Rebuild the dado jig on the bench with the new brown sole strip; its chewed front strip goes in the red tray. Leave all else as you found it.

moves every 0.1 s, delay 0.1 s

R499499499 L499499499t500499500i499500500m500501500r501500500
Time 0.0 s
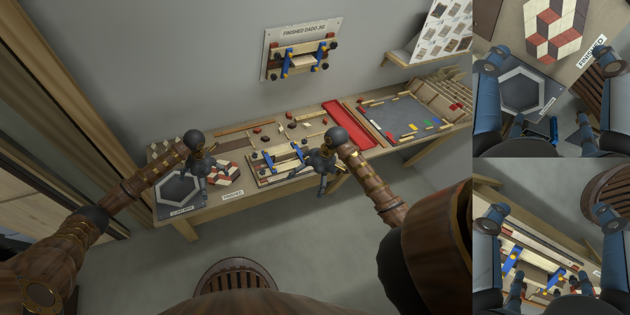C556 R592712363500600500401500488195t500390679i609500679m500609679r391500679e629649266 L461715363500600500599500512196t500610679i610500679m500390679r390500679e388650288

R494499497500502500500t500506500i494500500m500494500r506500500 L499499497500505500500t500494500i494500500m500506500r506500500
R484498496500504500500t500512500i489500500m500489500r511500500 L499498495500513500500t500488500i488500500m500512500r512500500
R472497494500507500500t500511500i489500500m500489500r511500500 L499497492500522500500t500489500i488500500m500512500r512500500e488489506
R460496491500510500500t500509500i489500500m500489500r511500500e489506509 L498496489500531500500t500491500i489500500m500511500r511500500e483483509
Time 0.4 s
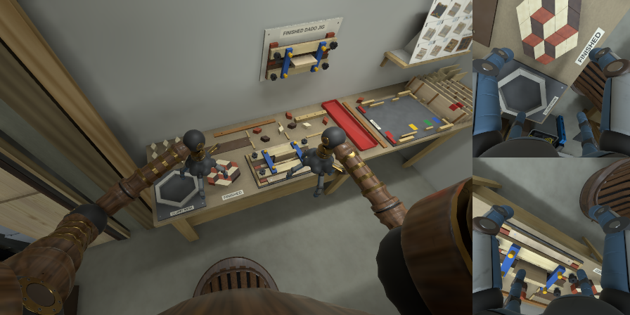C556 R587712363500600500400500493182t500399679i601500679m500601679r399500679e627650266 L461714362500600500600500498182t500601679i601500679m500399679r399500679e387649289

R453496490500512499500t500506500i489500500m500489500r511500500e491504513 L498495487500537500500t500494500i489500500m500511500r511500500e481481510
R451496490500513500500t500505500i489500500m500489500r511500500e492502517 L498495487500539499500t500495500i489500500m500511500r511500500e482480510
R451497490500513500500t500505500i489500500m500489500r511500500e489504517 L499495487499539499500t500495500i489500500m500511500r511500500e483479511
R452496490500513500500t500507500i489500500m500489500r511500500e480510514 L499495487499538500500t500493500i489500500m500511500r511500500e485477512
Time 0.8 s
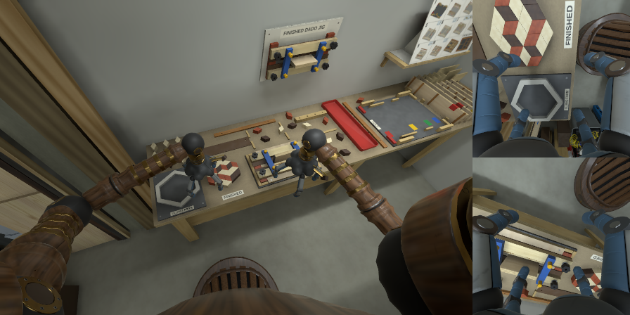C556 R568710359500600500401500512160t500408679i588500679m500588679r412500679e623653270 L461712357500600501583500445160t500592679i587500679m500413679r413500679e379641292

R451496489500513500500t500508500i489500500m500489500r511500500e481508517 L499495487500538500500t500492500i489500500m500511500r511500500e486477513
R452497489500513500500t500508500i489500500m500489500r511500500e492498526 L499495487500539500500t500491500i489500500m500511500r512500500e486476513
R452497489500512500500t500508500i489500500m500489500r511500500e493495529 L499494487499539500500t500491500i488500500m500512500r512500500e488476513
R452496490500512501500t500509500i489500500m500489500r511500500e488497529 L499495487499539500500t500491500i488500500m500512500r512500500e489476513
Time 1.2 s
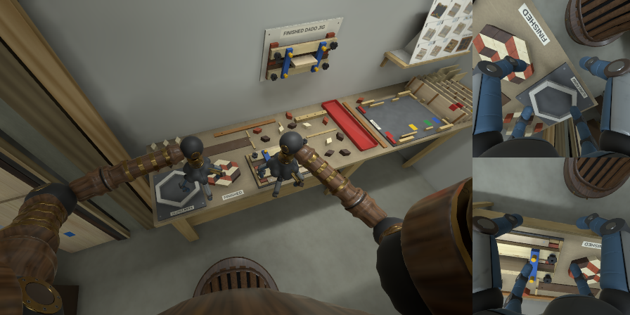C556 R547709355501600500405501532138t500417679i575500679m500575679r425500679e618655278 L461710352499600501537501407137t500582679i574500679m500426679r426500679e372631298

R452496490500513501500t500509500i488500500m500488500r512500500e486496531 L500495487499539500500t500491500i488500500m500512500r512500500e490475513
R452496490500513501500t500509500i488500500m500488500r512500500e487492536 L500495487500538499500t500491500i488500500m500512500r512500500e491475513
R453497490500513501500t500509500i488500500m500488500r512500500e481495532 L499495487499538499500t500490500i488500500m500512500r512500500
R454497490500512501500t500511500i487500500m500487500r513500500e477498529 L499495487499537500500t500488500i488500500m500512500r512500500
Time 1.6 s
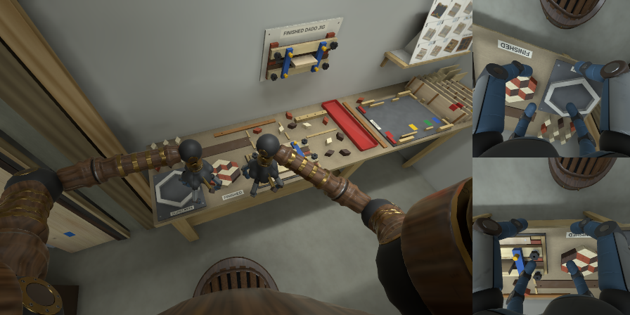C556 R526708351501600500413501550113t500428679i561500679m500561679r439500679e612652292 L460709346500600501479501402112t500571679i560500679m500440679r440500679e368620303

R462497491500510501500t500512500i487500500m500487500r513500500e479498524 L499495489500531500500t500488500i487500500m500513500r513500500
R473497493500507501500t500512500i487500500m500487500r513500500e482501514 L500496491500523500500t500488500i487500500m500513500r513500500
R485498496500504501500t500513500i488500500m500488500r512500500 L501498494499514500500t500487500i489500500m500511500r511500500
R494499498t500513499i494500499m500494499r506500499 Lt500487500i494500500m500506500r506500500
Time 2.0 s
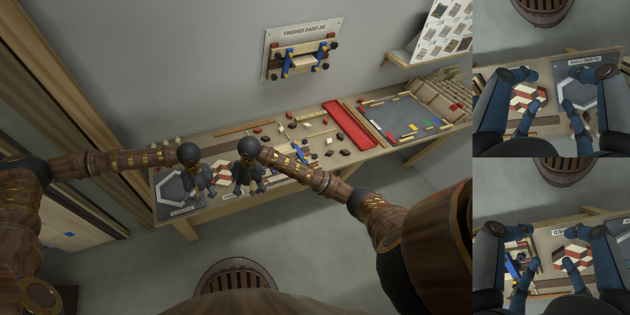C557 R511707348501600500421501561084t500443679i546500679m500546679r454500679e603652302 L460707342500600500440500420082t500556679i545500679m500455679r455500679e366610307

Rt500513499i495500499m500495499r505500499 L500499499500501500500t500487500i496500500m500504500r504500500
Rt500502499i497500499m500497499r503500499 L500499499t500496499i492500498m500508498r507500498
Rt500507497i485500495m500485495r515500495 Lt500488495i480500492m500520492r520500492
Rt500502500i499500500m500499500r501500500 Lt500498500i499500500m500501500r501500500
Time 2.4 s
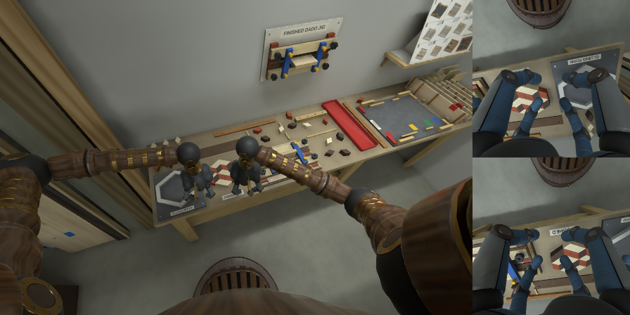C556 R510707348500600500421500562066t500454678i540500678m500540678r460500678e602653302 L460707342500600500438500422061t500543679i537500678m500463678r463500678e366609308

R501499498 Lt500492499i494500498m500506498r506500498
Rt500501502 L501499498t500502502i511500504m500489504r489500504
Rt500503501
Rt500507498i490500497m500490497r510500497
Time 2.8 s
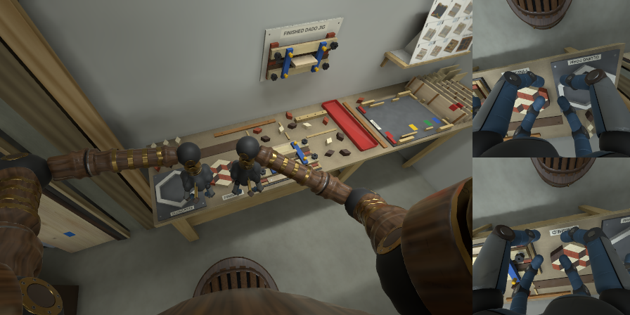C556 R510707348500600500421500562061t500458679i539500678m500539678r462500678e602653302 L460707342500600500438500422052t500538678i534500677m500466677r466500677e366609308

Rt500515493i477500490m500477490r523500490 L500499499
Rt500500501i502500501m500502501r498500501
Rt500495503
Rt500492504 B501496501
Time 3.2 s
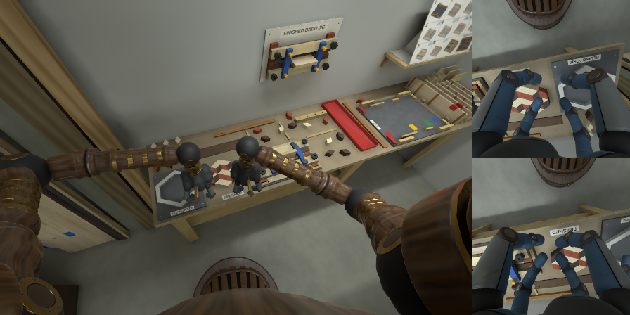C556 R510707348500600500421500562043t500466677i529500675m500529675r471500675e602653302 L460707342500600500438500422059t500540678i539500679m500461679r461500679e366609308

Ri507500502m500507502r493500502 B504488503
B507480505
R504500500 B509473506
B511466508
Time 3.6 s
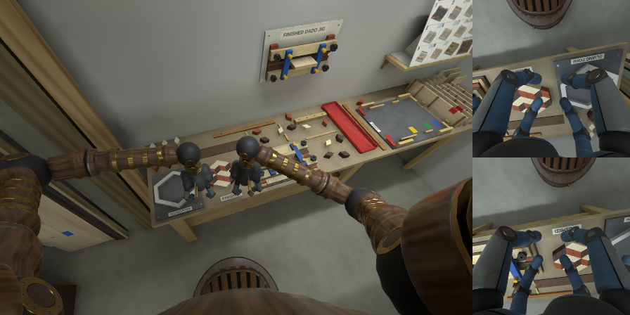C556 R511707349501600500421500562059t500460679i539500679m500539679r461500679e603653302 L461707343501600500438501422059t500540678i539500679m500461679r461500679e366610308

B514460509
B516454511
B518449512
B519445514
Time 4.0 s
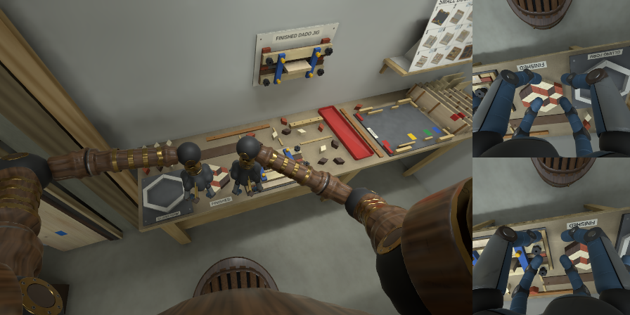C556 R510707348500600500421500562060t500460679i540500679m500540679r460500679e600653300 L461707342500600500438500422059t500540678i539500679m500461679r461500679e364610308

B521441514
B522438515
B522436515
B522435516
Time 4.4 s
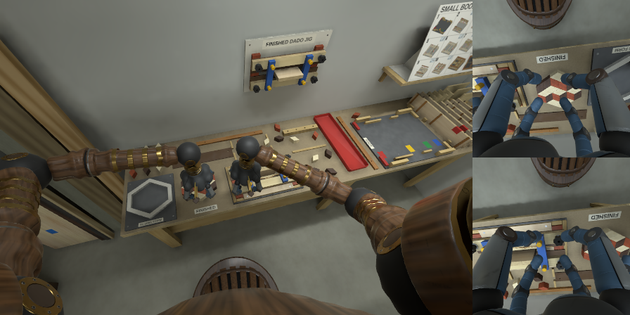C556 R510707348500600500421500562060t500460679i540500679m500540679r460500679e599653300 L460707342500600500438500422059t500540678i539500679m500461679r461500679e363609307

B523435516
B523436515
B522437515
B521439515
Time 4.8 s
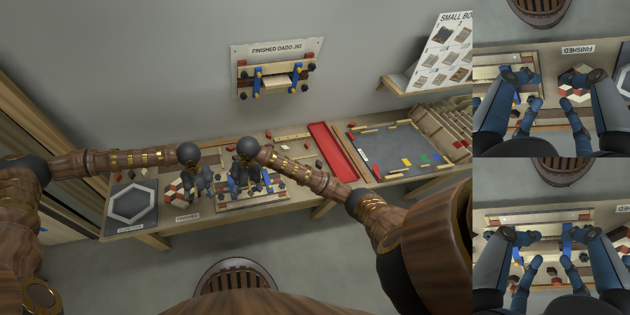C556 R510707348500600500421500562060t500460679i540500679m500540679r460500679e599653300 L460707342500600500438500422059t500540678i539500679m500461679r461500679e362609307

B520443514
B518447512
B517452511
B515457510
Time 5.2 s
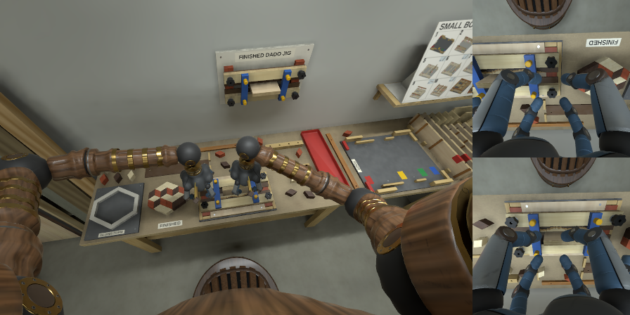C557 R510707348500600500421500562060t500460679i540500679m500540679r460500679e599653300 L460707342500600500438500422059t500540678i539500679m500461679r461500679e363609307

B513464509
B510470507
B507477506
B505485504
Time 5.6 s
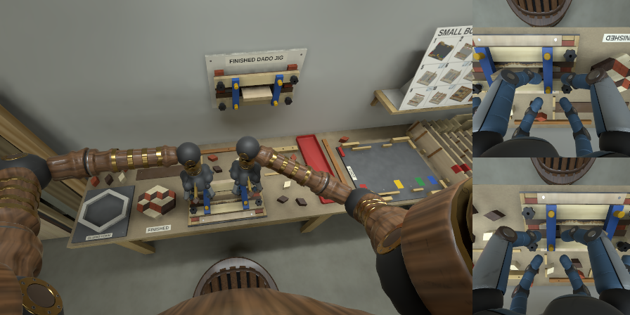C557 R510707347500600500421500562060t500460679i540500679m500540679r460500679e600653300 L460707342500600500438500422059t500540678i539500679m500461679r461500679e364609307

B503493502
hold
hold
hold
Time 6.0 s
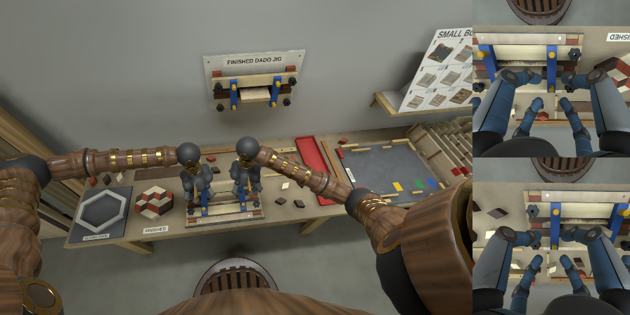C557 R510707348500600500421500561060t500460679i540500679m500540679r460500679e601653302 L460707342500600500438500422059t500540678i539500679m500461679r461500679e365609307

hold
hold
hold
hold
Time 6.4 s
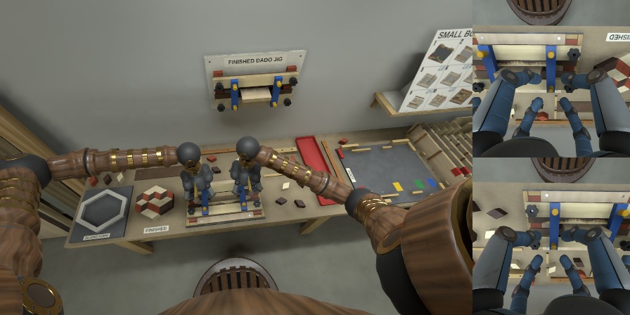C556 R510707348500600500421500562060t500460679i540500679m500540679r460500679e602653302 L460707342500600500438500422059t500540678i539500679m500461679r461500679e366609308

hold
Re499504503 Le500502501
Re499507504 Le499504502
R500498499e498508505 L500498499e499505502
